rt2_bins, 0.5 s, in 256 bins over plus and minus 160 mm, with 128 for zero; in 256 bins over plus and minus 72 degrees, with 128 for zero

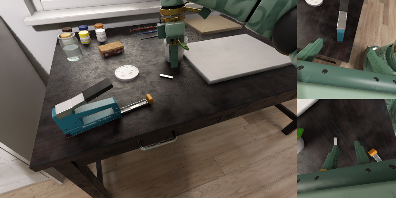R 653 -241 850, -15 -7 -99, -94 33 12, 38. L 513 200 907, 11 -76 -65, -99 -11 -4, 110. Camera 276 -26 1108, 66 -22 -72, -32 -95 0

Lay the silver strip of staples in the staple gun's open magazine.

0 157 136 105 99 128 98 166 128 128 128 128 128 128 0
